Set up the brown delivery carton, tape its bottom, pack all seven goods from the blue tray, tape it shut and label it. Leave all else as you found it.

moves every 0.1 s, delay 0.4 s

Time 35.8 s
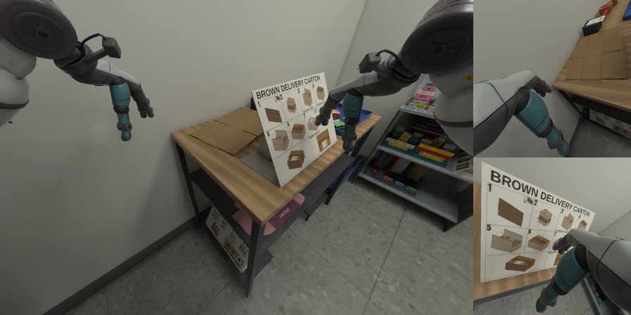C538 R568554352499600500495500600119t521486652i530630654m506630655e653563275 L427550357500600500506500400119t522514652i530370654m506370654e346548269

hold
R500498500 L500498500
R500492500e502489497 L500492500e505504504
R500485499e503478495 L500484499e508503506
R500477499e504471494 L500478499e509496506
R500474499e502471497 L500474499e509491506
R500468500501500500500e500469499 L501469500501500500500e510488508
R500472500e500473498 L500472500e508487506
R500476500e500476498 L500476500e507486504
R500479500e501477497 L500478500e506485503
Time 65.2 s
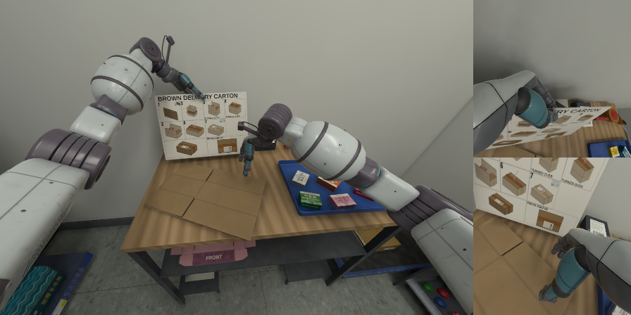C538 R505608378476595480496520598095t521500654i530616655m506615655e615588307 L457558439579558481516450415000t521453653i528436655m506434654e406557321

R451508499502512492500i500507496e452469529
R453509501503511493500i500507496m500503498e453462527
R460511505502508495500i500506497e460464522
R468511511501504497500i500505497e469468516
R475513516i500505497e474481510
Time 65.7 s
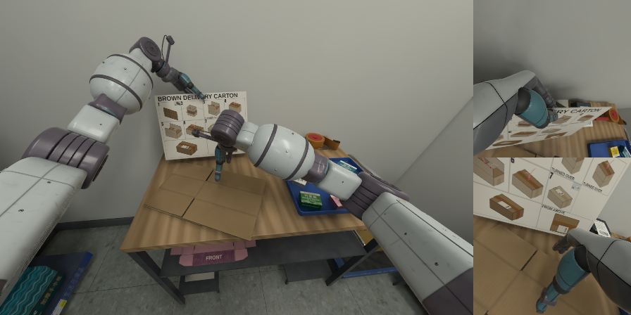C538 R481613377485598487519516597119t521483651i530629654m506633653e589587320 L457557439579558481516450415000t521453653i528436655m506434654e405556321

R478513517t500501499
R485516512
R492516506t500501500i501505497
R498515498i501505497
R499511490501499501500i500505497
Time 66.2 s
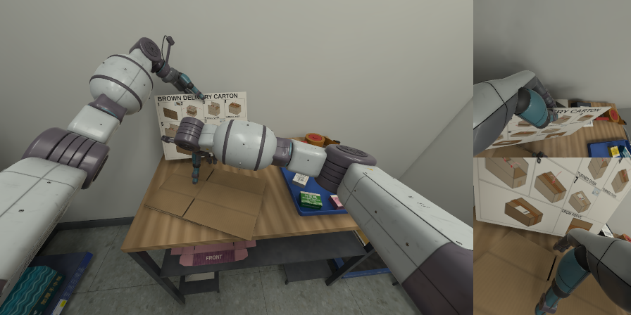C538 R463618380492599491532511594119t521479649i529631653m506636651e570571330 L457558439579558481516450415000t521453653i528436655m506434654e405556321

R499507481501498501500i500505497 Lt508472488i501518492m500508496
R498503474500497500500i500503498
R498501471500496500500i500505497 Li500517492m501507496
R497500471499496500500i500505496 Li499515493
R498500471499497500500
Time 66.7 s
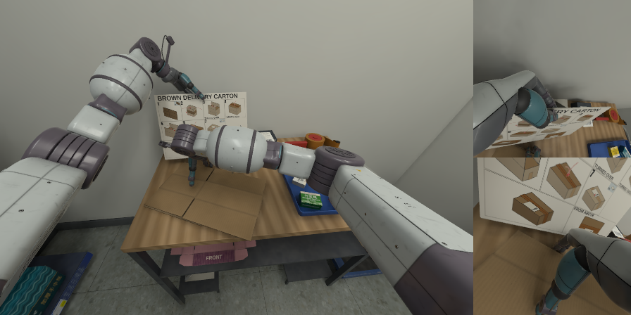C538 R457626383492599491531511594119t521480649i530631653m506636651e566574330 L457558439579558481516450415000t521453653i528436655m506434654e405556320

R498498472499497500500i500505495 Li501518492m500508496
R499495475500497500500i500503499 Lt508473489i500517493
R500489481500497500500i500500501e503491502
R502478491e504475506 Li499515494
R504470500e504471507
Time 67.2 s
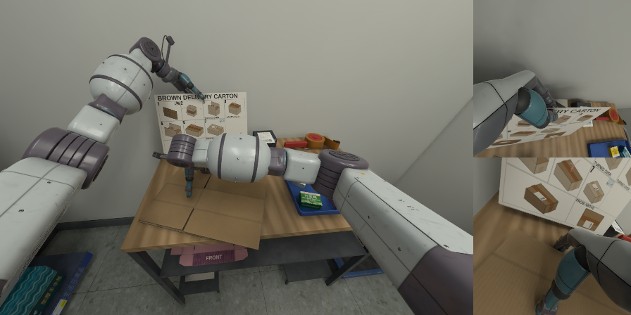C538 R456626369492599491526511596119t521480649i530635650m506637651e569576329 L457558439579558481516450415000t521453653i529436655m506433654e405556321

R503477503
hold
R500499500
hold
hold
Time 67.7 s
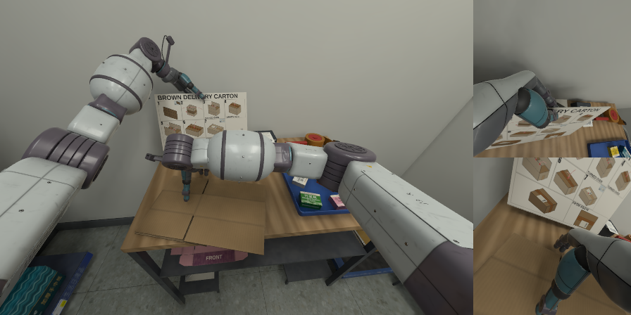C538 R457619362492599492522510597119t521480649i530636650m506637651e571569330 L457558439579558481516450415000t522453653i531436655m505433654e405556321

hold
hold
R499499499
hold
hold
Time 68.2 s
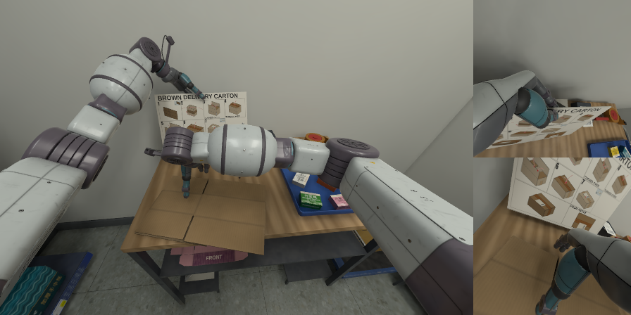C538 R457616362492599491522511597119t521480649i530636650m506637651e572567331 L457558439579558481516450415000t523453653i531436655m505433654e405556321

hold
R519496500499500503500t500502501i500499501m500499501 L503506495
R538492500499500506500t500506503i500495503m500495503 L507513490
R551490500498500508500t500508504i500492504m500492503 L509519488
R551490499498499508500t500510503i500490503m500490502 L509515489
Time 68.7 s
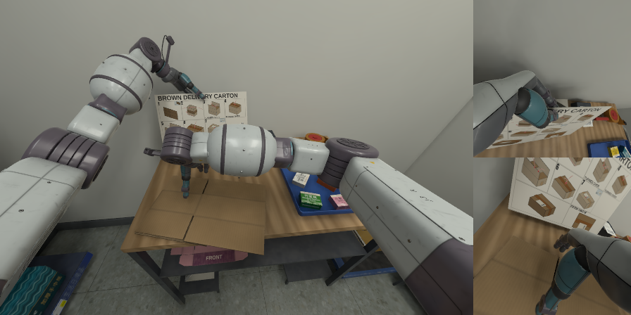C538 R457616362492599491522511597119t521480649i530636650m506637651e571567331 L457558439579558481516450415000t523453653i531436655m505433654e405556321

R549489499498499508500t500511502i500489502m500489501 L505514493
R548489500498499507500t500511501i500491501m500489501 L501512497
R548490500498499507500t500511500i500492500m500490500 L499510501
R549491500498499508500t500507500i500491500m500490500 L499508504
R549491499498500508500i500496500m500495500 L500507507
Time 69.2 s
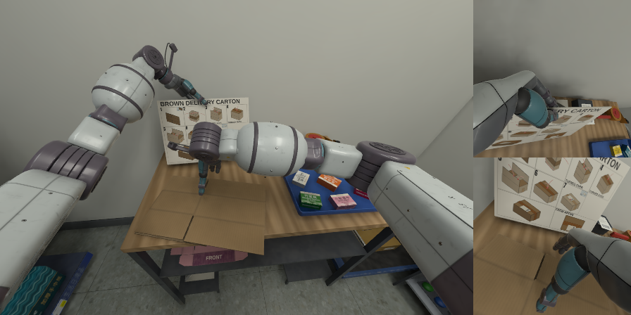C538 R473613362483598489520514597119t521488652i530628654m506628654e592567325 L460564435579558481517450415000t523453653i531436655m505433654e402564318

R546490499499500507500t500502498i500495500m500495500 L500506508
R529494499499500505500t500502500 L498506509
Rt500502500i500499500m500499500 L497506508
Rt500508501i500496501m500497500 L497504506t505473489
R498500501t500501500i500499500m500499500
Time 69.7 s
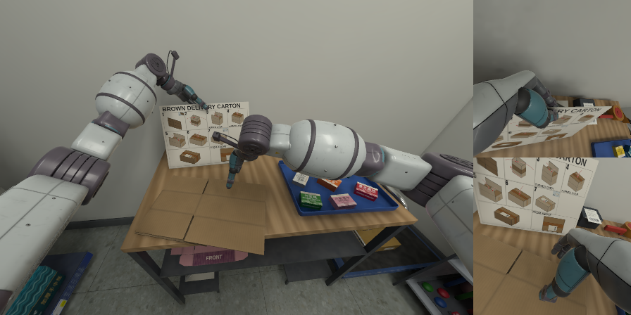C538 R497607362470595486517519597090t521502654i529613655m506612655e621567311 L460569436579558481516450415000t523453653i531436655m505433654e403566318

Rt500504500i500496500m500498500
Rt500498500i500501500m500501500
Rt500499500 Li497517493m501507497
L501501500t502486496i498509497m501504499
L500501500t501500500i501500500m500501500
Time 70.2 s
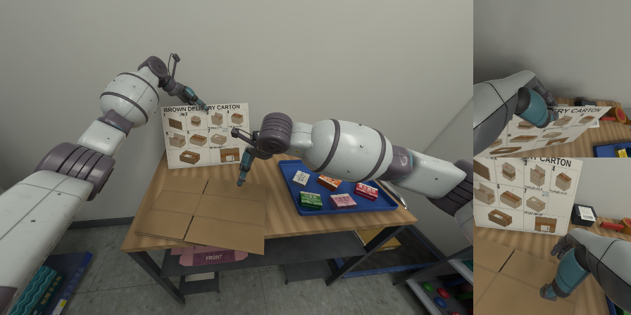C538 R505606362466593485516521597080t521508654i529609655m506609655e629566305 L459571439579558481516450415000t523452653i531435655m505434654e406564319

Lt501500500i502500500m500500499
Lt500500499i501499499m500499499
Lt500500499m500499499
Lt500500499i500499500m500498500
Lt500504500i500495500m500495500
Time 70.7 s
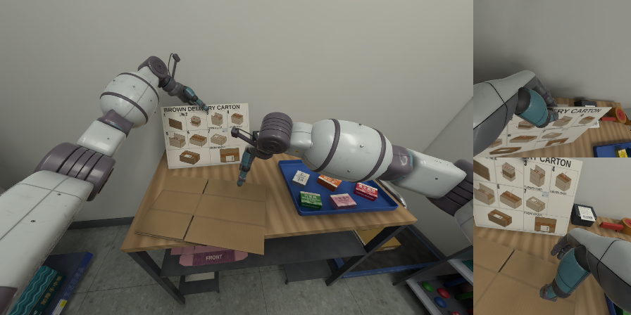C538 R505606362466593485516521597082t521507654i529609655m506609655e628566305 L459571440579558481516450415000t523453653i530435656m505433654e405565319

Lt499509500i500488500m500492501
Lt499512500i499485500m500489501
Lt499511501i499488500m501489501
Lt499509500i499491499m501490500
Lt500505500
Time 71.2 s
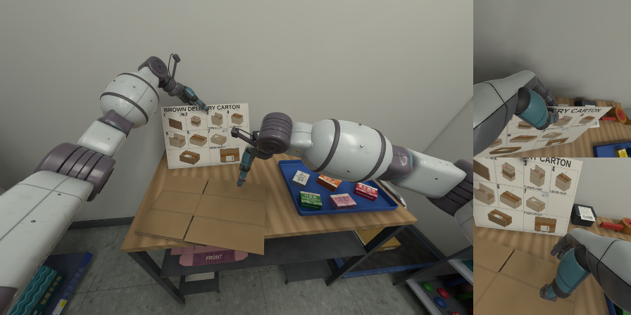C538 R505606362466593485516521597082t521507654i529609655m506609655e628566305 L459572439579558481516450415005t523456653i531432655m505430653e405565319

Lt500502500
hold
L497494503
L491484508
L487473509
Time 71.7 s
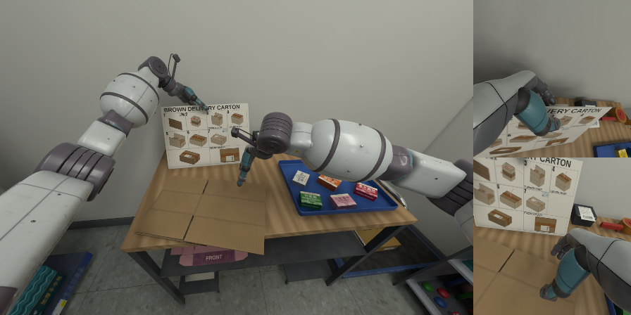C538 R505606362466593485516521597082t521507654i529609655m506609655e628566305 L459572439579558481516450415035t521470653i530415654m506415654e405565319

L487467504
L488465495501500501500t500503500i500496500m500496500
R500500500 L489466485501501501500
L490475472501502502500e473505488
L494487459502504504500e464518482
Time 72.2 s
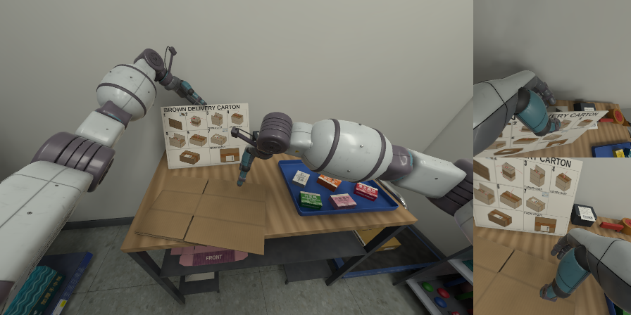C538 R505606362466593485516521597082t521507654i529609655m506609655e628566305 L456564442579558481516450415038t521471653i530413654m506414654e407559321

L496501450503506506500e460528476
L498509447503507506500e463530475
L498515449503508506500t500504500i500497500m500496500
L498524453504510507500t500507500i500493500m500493500
L498532458504511508500t500510500i500491500m500490500
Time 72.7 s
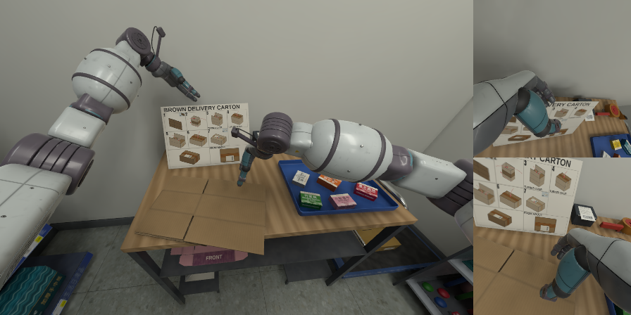C538 R505606362466593485516521597082t521507654i529609655m506609655e628566305 L451552429576562480516453413044t521474653i530409654m506410654e398557317

L498539462504511509500t500511500i500490500m500490500
L498543464505511509500t500511500i500489500m500490500
L498545464505512509500t500510500i500491500m500491500
L498544464505511509500t500506500e478519472
L498543464505511509500
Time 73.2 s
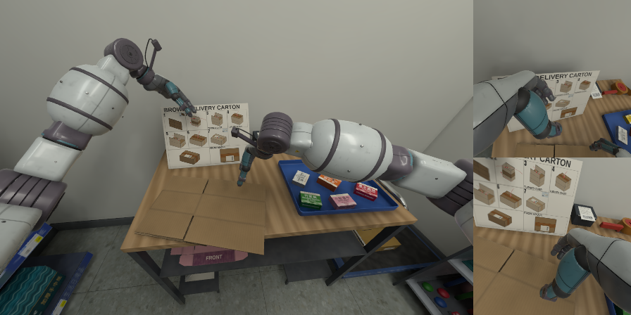C538 R505606362466593485516521597082t521507654i529609655m506609655e628566305 L450563405564573476509462408061t521482653i530401654m506401654e381572304

L498544464505511510500
L499545464505511510500
L499543464505510509500
L498543464505510509500
L498535471504508507500
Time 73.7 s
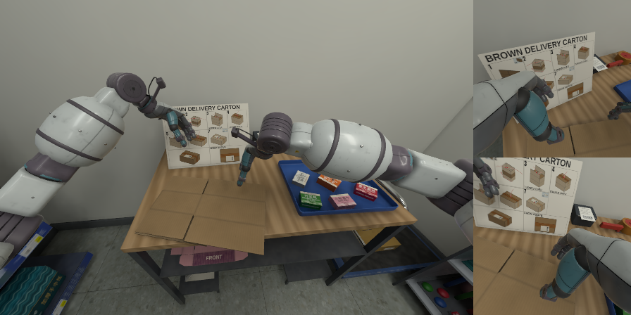C538 R505606362466593486516521597082t521507654i529609655m506609655e628566305 L448586387545585474497473404083t521493653i530391654m506390654e369583290

L500518485
L500504497500501501500
hold
hold
hold
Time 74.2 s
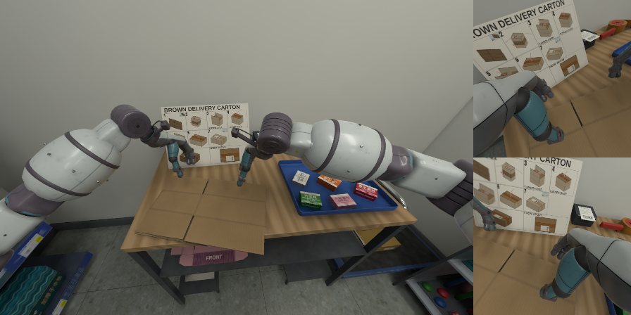C538 R505606362466593485516521597082t521507654i529609655m506609655e628566305 L447606371528593477485480403083t521494653i530391654m506390654e361591275

hold
L499500499
L498500499
hold
hold
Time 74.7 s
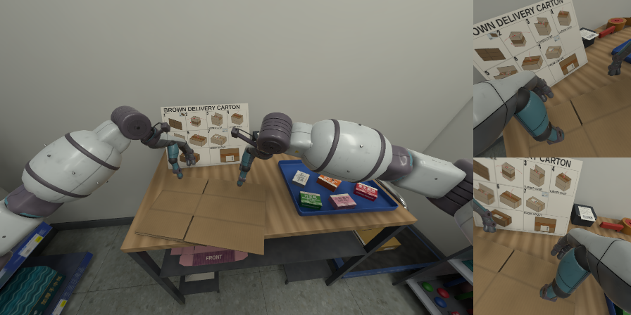C538 R505606362466593485516521597082t521507654i529609655m506609655e628566305 L447606371527593476485480403083t521494653i530391654m506390654e360591275

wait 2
R500500501 L500500502 B499500500
R500500503 L500500503 B498500500
R500500504 L500500504 B496499501
R500500505 L500499505500501500500 B495499501
R500500506 L500499507 B493499501
R500499508 L500499508 B492499501
